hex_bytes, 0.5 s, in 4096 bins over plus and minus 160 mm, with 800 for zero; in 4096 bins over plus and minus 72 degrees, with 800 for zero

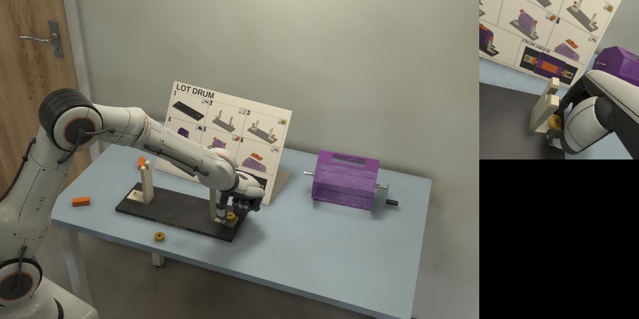R -14 1070 1237, -14 99 5, 64 5 77, 22, tips 21 36 177, 22 96 178, 9 62 102, -15 58 90, -31 56 82. Base. Camera 1116, 1 58 82, 100 -1 0

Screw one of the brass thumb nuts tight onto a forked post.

8068028068807D548CD9B8008008008008008008017F180F8017E882680C7EC834800800800
